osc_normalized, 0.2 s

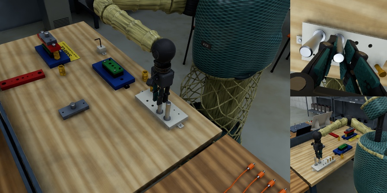R 593 84 924, 0 0 -100, -16 -99 0, 17. Base. Camera 1162 624 1632, -50 -56 -67, -75 66 1

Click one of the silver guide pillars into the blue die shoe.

[0.001, -0.001, 0.086, 0.000, 0.000, 0.000, 1.00, 0.000, 0.000, 0.000]
